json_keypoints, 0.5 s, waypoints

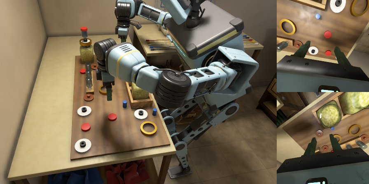R 419 -211 192, 1 1 -100, 28 96 1, 45. L 546 144 161, 0 1 -100, -1 100 1, 81. Base. Camera 595 833 735, -20 -74 -64, -97 22 5
{"right": {"points": [418.0, -211.7, 312.4, 409.6, -242.2, 192.2, 427.7, -180.1, 192.6]}, "left": {"points": [546.5, 142.8, 280.5, 545.9, 194.6, 161.0, 546.8, 93.3, 160.0]}, "base": [0.0, 0.0, 0.000]}

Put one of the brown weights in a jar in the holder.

{"right": {"points": [455.6, -259.4, 234.6, 456.1, -285.9, 114.4, 457.1, -231.3, 114.8]}, "left": {"points": [546.5, 142.5, 280.7, 545.9, 194.4, 161.3, 546.8, 93.0, 160.2]}, "base": [-0.1, 0.1, 0.000]}
